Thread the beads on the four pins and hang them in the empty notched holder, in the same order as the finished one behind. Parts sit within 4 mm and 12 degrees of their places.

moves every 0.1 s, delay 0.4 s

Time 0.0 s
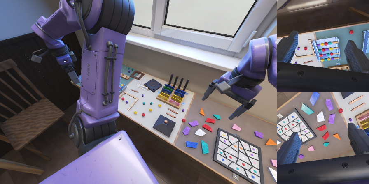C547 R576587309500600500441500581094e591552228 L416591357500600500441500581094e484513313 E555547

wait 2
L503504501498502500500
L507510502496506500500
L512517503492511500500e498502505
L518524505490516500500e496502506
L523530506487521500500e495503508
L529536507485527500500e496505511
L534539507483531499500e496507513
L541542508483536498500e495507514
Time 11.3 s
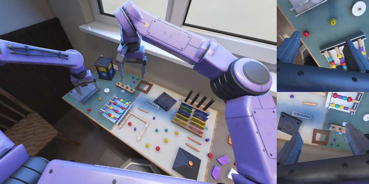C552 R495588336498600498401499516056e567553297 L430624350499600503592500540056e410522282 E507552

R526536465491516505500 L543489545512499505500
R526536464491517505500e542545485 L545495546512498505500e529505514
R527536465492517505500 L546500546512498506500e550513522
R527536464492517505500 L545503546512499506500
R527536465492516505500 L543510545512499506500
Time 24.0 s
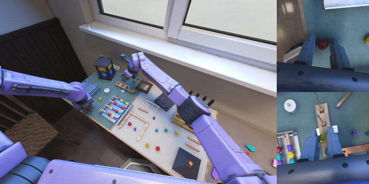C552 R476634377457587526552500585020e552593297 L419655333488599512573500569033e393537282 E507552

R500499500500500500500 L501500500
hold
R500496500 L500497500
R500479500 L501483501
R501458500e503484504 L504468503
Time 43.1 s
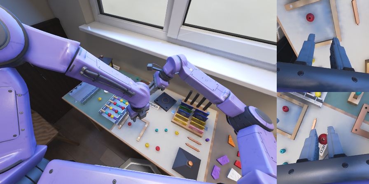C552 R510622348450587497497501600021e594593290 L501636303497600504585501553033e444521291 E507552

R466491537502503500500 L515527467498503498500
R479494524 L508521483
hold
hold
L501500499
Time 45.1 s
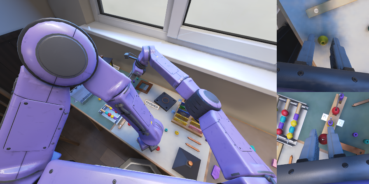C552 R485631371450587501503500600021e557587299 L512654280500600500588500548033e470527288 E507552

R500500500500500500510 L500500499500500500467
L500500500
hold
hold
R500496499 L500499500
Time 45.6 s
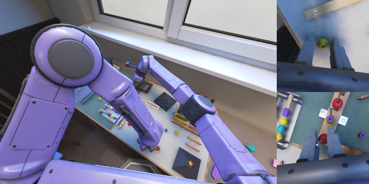C552 R485640371450587501503500600021e555591298 L512656280500600500588500548033e471529289 E507552

R500478500 L500492500
R501458500 L500484500
R501441499 L499476503
R504439493500500499500 L496472507500501500500
R516458480 L490471521500502500500
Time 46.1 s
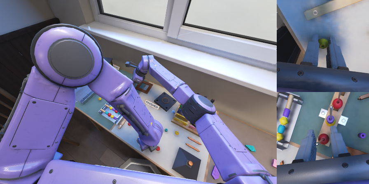C552 R485638371450587501503500600031e556590298 L512656280500600500588500548020e470529289 E507552

R531482466500500498500e559511495 L483472536500503500500
R542505455499500497500e569525488 L478475548500504500500
R545515450499500497503 L476478553500504501500
R545520448499500496500 L474480555500504501500
R544520447 L474480555500504501500
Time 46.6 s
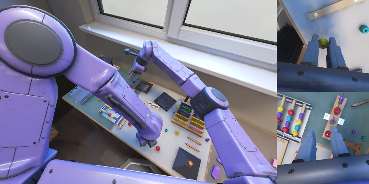C552 R490618366451587502503499600031e568584300 L509644286501600500589499546020e456524292 E507552

R545520448499499496500 L474480556500504500500
R545520449 L474481556501504500500e462511505
R545520449498499496500 L474481556501503500500e466512505
R544520448498500496500 L474481555501503501500e472512504
R544520448499500496500 L474480555500504501500
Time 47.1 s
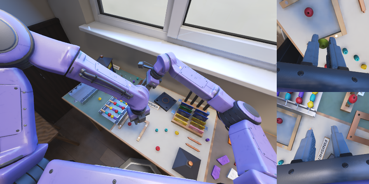C552 R507624346455589503504499600034e591592292 L499636307500600499591500541020e438526296 E507552

R545520448499500496500 L474480555500504501500
R546520449499499497500 L475480555500504500500
R545520449499499497500e536493443 L475480555501504500500
R545520449499499497500 L474482556501504500500
R543521450499500496500 L474484556501504500500
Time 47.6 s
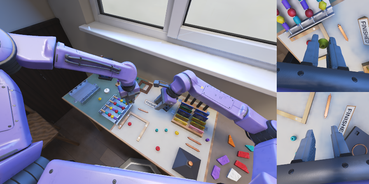C552 R527632324460591502504499600034e613596275 L487627332500600499594500535020e423531298 E507552

R536525458 L474487557501503500500
R526529469499500497500 L474491557501504500500
R515523482 L473496558501504501500
L473499558501504500500
L477500552501503500500
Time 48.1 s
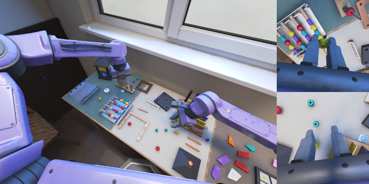C552 R548641300464593502504499600034e631589245 L474618359501600499596500529020e419538301 E507552

L481500543501502500500
L489500527
L495500513501501501500
hold
hold
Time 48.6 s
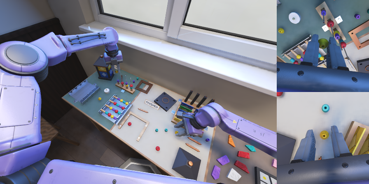C552 R552647296466594501503500600034e633587239 L464617380501600499597499524020e424546307 E507552

hold
R500504500 L500504502
R500508500 L500509503
R500511500 L500512503
R500511500 L500516501
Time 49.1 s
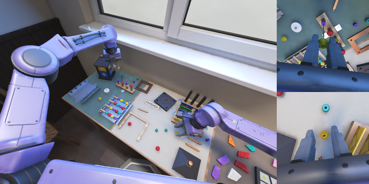C552 R552647296466594501503500600034e633587239 L462617385500600500597500523020e428551309 E507552

R500510501 L500527500
R500510500 L500542500e498520505
R500511500 L500553500
R499512500 L500553501500500499500
L500537500
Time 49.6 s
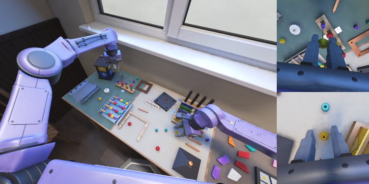C552 R552651296466594501503500600034e632588240 L462623386500600500597500523020e429553310 E507552

R500504500
L500503500
R500500499500500500466 L500499499500500500510
L500500500
hold
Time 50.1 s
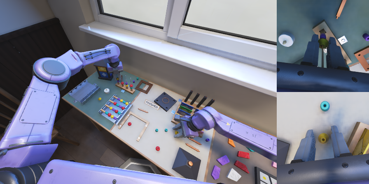C552 R552655296466594501503500600034e632590240 L462642386500600500597500523020e429563312 E507552

hold
R500497501 L500496500
R498481503 L500478500
R494464508500501500500e499497508 L500458500
R483459520500502500500e493506525 L500440499500499500500
R471465533499504500500e485516544 L502436493500498500500
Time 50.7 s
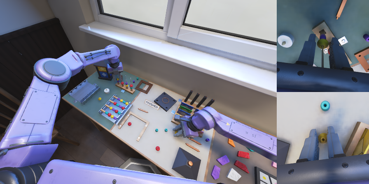C552 R552655296466594501503500600021e632590240 L462642386500600500597500523030e429563313 E507552

R462474544499504500500e475521559 L507445478500495500500
R459478549500505500500e469518561 L513461460500492500500
R458481549501505500500 L517480443499490500500
R458481548501505500500 L520493435499489500503
R458482548501505500500 L520508434499489500500e480476479
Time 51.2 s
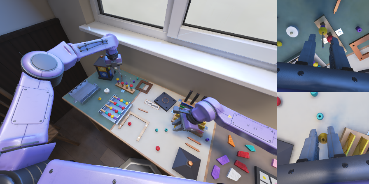C552 R545642304466594502506501600021e628593253 L462621385500600500597500524030e426551309 E507552

R459482549501505500500 L520520437499488500500e485482483
R459482549501505500500 L519529439499489500500e491487488
R459482549501505500500 L519532440499489500500e498488491
R459482549501505501500 L519533440499489500500
R459481549501505501500 L519532440499489500500
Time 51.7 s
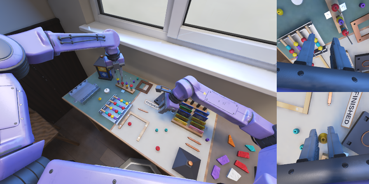C552 R527633325466594503513501599021e611596278 L470615361500600501592499539033e416536299 E507552

R459481549501505501500 L518532440499489500500
R459482549501505500500 L518532441499489500500
R459483549502505500500 L518533441499489499500e525491500
R460483549502505500500 L518533444500489499500e531493502
R465484544502505500500 L514535455500491499500
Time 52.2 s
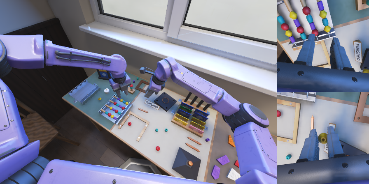C552 R510626344466594505519501598021e594591291 L478628338500600501585500553033e417532296 E507552

R471486537501504500500 L510534468500493500500
R482492524 L505524483499496500500
hold
L501502498
hold
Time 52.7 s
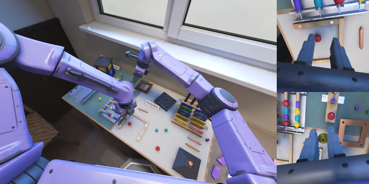C552 R491617366467594508527501596021e561579300 L486644312500600501574500567033e432528297 E507552

hold
hold
R500500500
R498502501 L500502500
R493506502 L500506500
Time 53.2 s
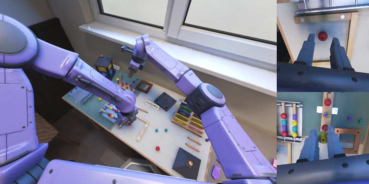C552 R487616371467594509528500596021e556577300 L487648308500600500573500569033e435528298 E507552

R491510502501501500500 L500509500
R493512502 L499510501
R497518501 L500510500
R500527500 L500511500
R501537500 L500511500
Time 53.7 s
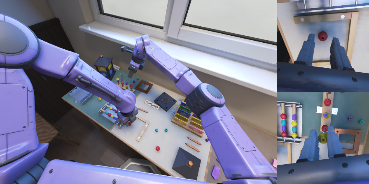C552 R486617371467594509528501596021e554578300 L487650309500600500573500569033e436529298 E507552

R501541500 L500512500
R500535500 L500510500
hold
R500507500
hold
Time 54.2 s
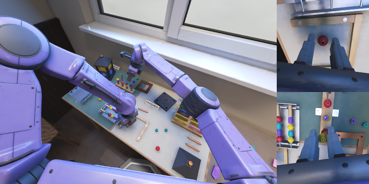C552 R485626371467594510529500596021e554582299 L487654309500600500573500569033e438531300 E507552

R500500499500500500510 L500500500500500500467
R500499500500500500509
hold
L500500500
R500489500 L500496500
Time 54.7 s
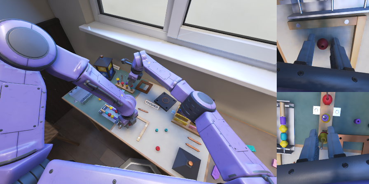C552 R485636371467594510529500596021e554587299 L487656309500600500573500569032e440532301 E507552

R500470500 L500489500
R503453497500499501500e508483503 L500481500
R509446491500497501500 L500476501
R521456482499495501500 L499475505
R535472472499493501500 L499476511
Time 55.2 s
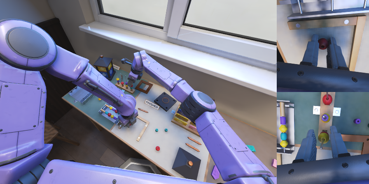C552 R485635371467594510529500596030e554586299 L487656309500600500573500569021e440532301 E507552

R546489464499491502495 L499479517500500500500
R551497459499490502500 L498482521
R552500457499489502500 L498483523
R551501457499489502500 L497484523
R551501456499490502500 L497485524
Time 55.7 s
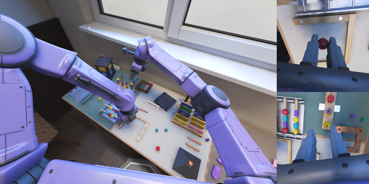C552 R493615365466593508523500597027e571581299 L487646311500600500573500569021e432528297 E507552

R551501457498490502500e553512469 L497486524
R551501457498490502500e551509465 L498486524e491505502
R551502457498489502500e548506462 L498486524
R551501457499490502500e547501458 L497486524
R551501457499490502500e543500455 L497486524
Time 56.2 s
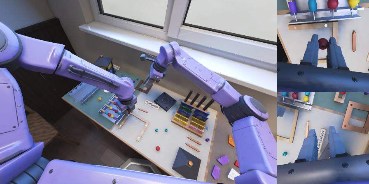C552 R513615348462592503509500600025e594586292 L485639320500600500573500569021e427528296 E507552

R552500457499490502500 L497486524
R552501457499489502500 L498486525
R552501458499489502500 L497486525
R551501458498490502500 L497486525
R551503458498490502500 L497487524
